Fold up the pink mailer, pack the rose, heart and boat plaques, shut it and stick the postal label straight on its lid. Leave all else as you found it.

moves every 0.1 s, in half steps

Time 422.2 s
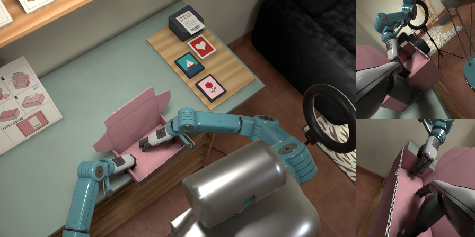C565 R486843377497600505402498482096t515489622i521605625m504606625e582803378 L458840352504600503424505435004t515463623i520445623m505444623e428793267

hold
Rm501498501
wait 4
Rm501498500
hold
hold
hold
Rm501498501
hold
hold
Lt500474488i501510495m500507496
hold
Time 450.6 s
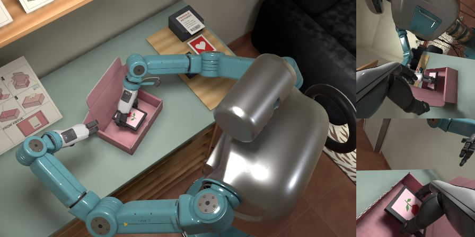C565 R458829404500600500450500413079t515501625i521595626m504596626e537789438 L426786367500588547411522460064t515493624i521414626m504414625e453768295

R500572500
R500562500
R500546500
R500532500t501518500i500486501m500495500
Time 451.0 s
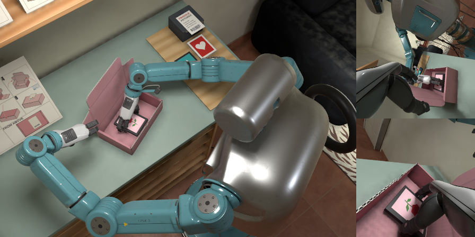C565 R458841404500600500450500413079t515501625i521595626m504596626e538793435 L426786367500588547411522460064t515493624i521414626m504414625e453768295

R500516500t500506501i500495501m500498500
Rt500499500i500501500m500501500
Ri500502500m500502500
Rt500499500i500502500m500503500
Rt500499500i500502500m500503500
Rt500495499i500505499m500508500
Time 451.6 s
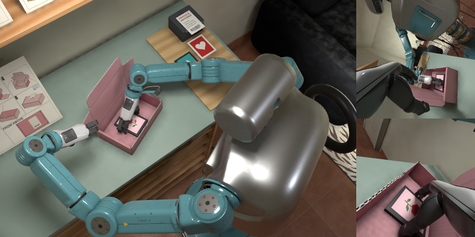C565 R458842404499600500450500413085t515498625i521598626m504598625e538793434 L426786367500588547411522460064t515493624i521414626m504414625e453768295

Rt500493499i500506499m500509500
Rt500493499m500508500
Rt500495499m500505499
Ri500501500
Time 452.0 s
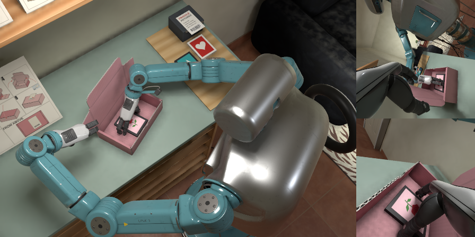C565 R458842404500600500450500413096t515490624i521604625m504609625e538793434 L426786367501588547411522460064t515493624i521414626m504414625e453768295

Rm500499500
Rm500497501
hold
Rm500498500
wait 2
R500476500
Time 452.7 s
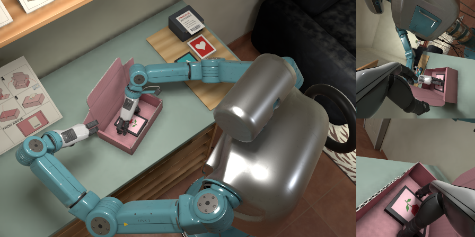C565 R458842404500600500450500413096t515489623i521604625m504605625e538793434 L426786367501588547411522460064t515493624i521414626m504414625e453768295

R500446500
R500418500
R505406505501504498500
R517418523501514498500
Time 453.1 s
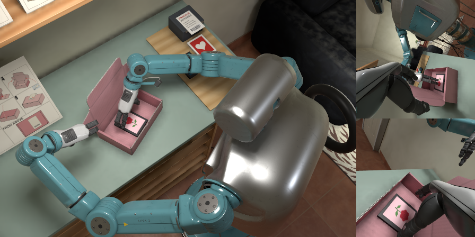C565 R459824405500600500448500414096t515489623i521604625m504605625e537789438 L426786367501588547411522460064t515493624i521414626m504414625e453768295

R530442543498524499500t500499500e537492549
R544468567498538499500
R557486583500548500500i500502499
R562496589500550500500
